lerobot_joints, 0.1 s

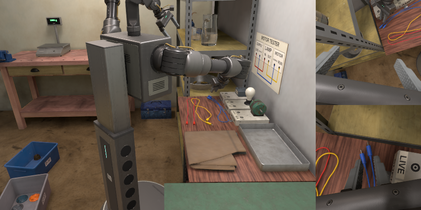R joints 77 16 -87 66 -52 4 -116, 656 -24 71, 17 55 -82, 96 -29 0, 22. L joints 158 31 -110 133 -58 15 -60, 440 150 470, 59 -18 -79, -80 -27 -53, 110. Torso joints 754. Base. Camera -604 -981 672, 57 71 -41, 77 -63 -3
{"right_j1.pos": 76.6, "right_j2.pos": 16.2, "right_j3.pos": -86.7, "right_j4.pos": 65.9, "right_j5.pos": -52.3, "right_j6.pos": 4.2, "right_j7.pos": -116.4, "right_grip.pos": 20, "left_j1.pos": 158.1, "left_j2.pos": 30.6, "left_j3.pos": -110.3, "left_j4.pos": 133.4, "left_j5.pos": -58.4, "left_j6.pos": 14.7, "left_j7.pos": -59.8, "left_grip.pos": 100, "t1.pos": 753.8, "forward.pos": 0.0, "left.pos": 0.0, "turn_left.pos": 0.0}

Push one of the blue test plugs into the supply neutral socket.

{"right_j1.pos": 76.3, "right_j2.pos": 15.3, "right_j3.pos": -87.1, "right_j4.pos": 64.4, "right_j5.pos": -51.6, "right_j6.pos": 4.2, "right_j7.pos": -116.9, "right_grip.pos": 20, "left_j1.pos": 158.1, "left_j2.pos": 30.6, "left_j3.pos": -110.3, "left_j4.pos": 133.5, "left_j5.pos": -58.4, "left_j6.pos": 14.8, "left_j7.pos": -59.8, "left_grip.pos": 100, "t1.pos": 753.9, "forward.pos": 0.0, "left.pos": 0.0, "turn_left.pos": 0.0}
